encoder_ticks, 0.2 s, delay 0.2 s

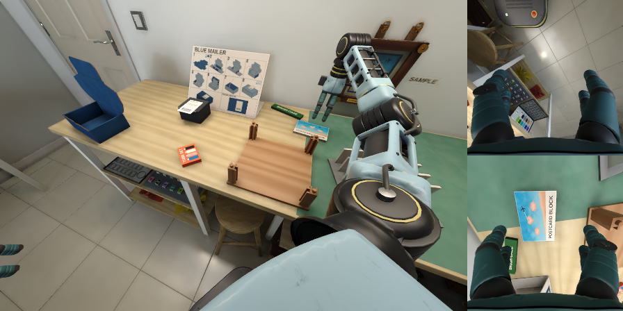R joints 75 78 -44 47 67 -110 -151, 371 -689 930, 1 2 -100, -42 91 2, 112, tips 19 -66 131, 19 66 131, -19 66 131, -19 -66 131. L joints 86 77 -62 121 106 -106 -43, 377 290 960, 0 -10 -99, 0 99 -10, 112, tips 19 66 131, 19 -66 131, -19 -66 131, -19 66 131. Torso joints 574. Base. Head -36 47. Camera 117 -48 1274, 55 -40 -73, -59 -81 0
2900,2932,1544,2579,2809,796,330,112,19,-66,131,19,66,131,-19,66,131,-19,-66,131,3021,2923,1339,3422,3252,842,1558,112,19,66,131,19,-66,131,-19,-66,131,-19,66,131,574,0,0,2048,1638,2581

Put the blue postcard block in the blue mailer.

2947,2871,1525,2472,2732,833,271,112,19,-66,131,19,66,131,-19,66,131,-19,-66,131,3017,2923,1343,3423,3251,841,1559,112,19,66,131,19,-66,131,-19,-66,130,-19,66,131,575,0,0,2048,1638,2581
